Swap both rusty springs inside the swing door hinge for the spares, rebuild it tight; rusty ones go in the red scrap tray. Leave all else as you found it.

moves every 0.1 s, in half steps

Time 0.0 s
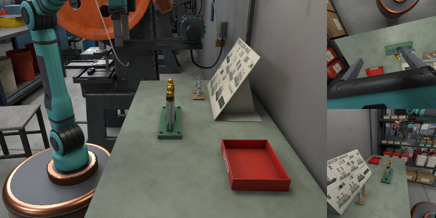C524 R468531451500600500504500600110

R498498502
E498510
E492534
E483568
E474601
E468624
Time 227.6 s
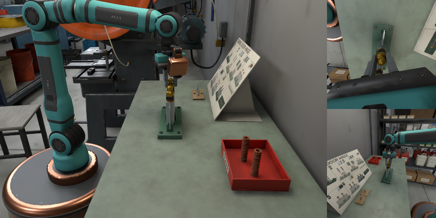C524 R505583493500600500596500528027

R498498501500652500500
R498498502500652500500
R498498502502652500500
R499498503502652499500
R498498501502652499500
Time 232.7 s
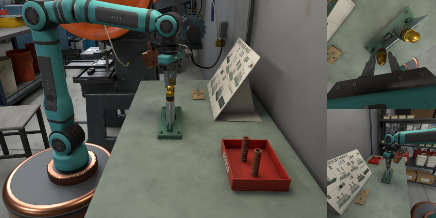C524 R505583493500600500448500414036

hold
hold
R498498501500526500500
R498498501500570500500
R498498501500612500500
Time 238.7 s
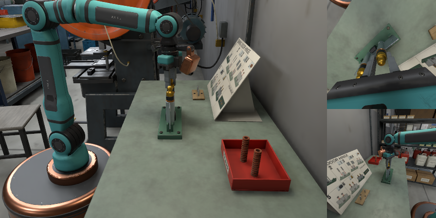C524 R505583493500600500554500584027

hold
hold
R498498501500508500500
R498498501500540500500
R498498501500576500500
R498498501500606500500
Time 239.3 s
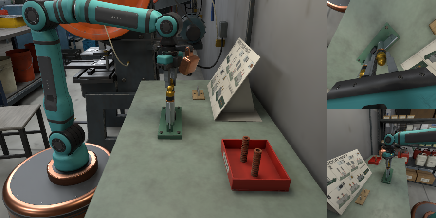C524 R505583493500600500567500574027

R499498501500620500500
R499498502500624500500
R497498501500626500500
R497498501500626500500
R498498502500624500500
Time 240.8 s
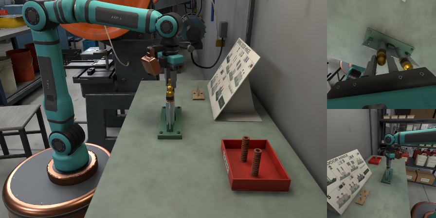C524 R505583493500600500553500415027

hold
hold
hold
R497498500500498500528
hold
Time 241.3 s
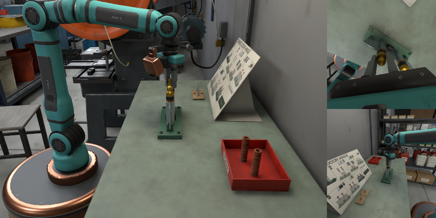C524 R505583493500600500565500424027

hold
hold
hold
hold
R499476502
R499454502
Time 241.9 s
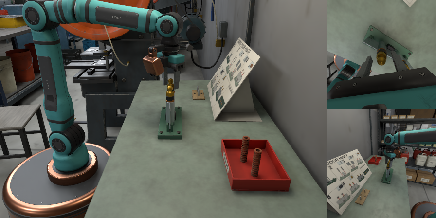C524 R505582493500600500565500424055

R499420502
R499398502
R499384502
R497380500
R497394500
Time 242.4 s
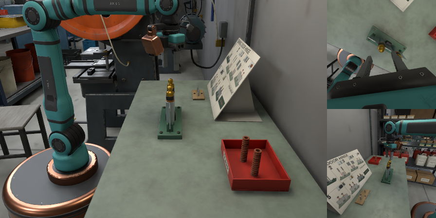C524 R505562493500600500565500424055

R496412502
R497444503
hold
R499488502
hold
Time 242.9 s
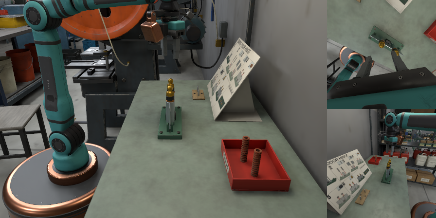C524 R505554493500600500565500424055

hold
hold
hold
hold
hold
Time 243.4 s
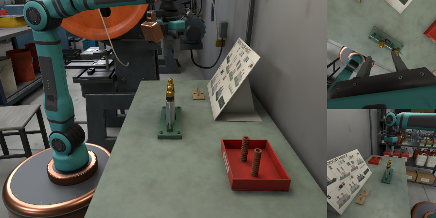C524 R505553493500600500565500424055

hold
hold
hold
hold
hold
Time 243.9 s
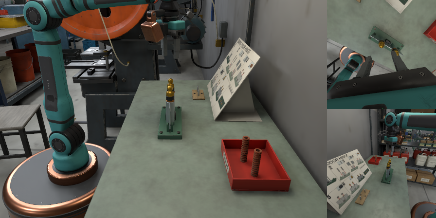C524 R505553493500600500565500424055

done
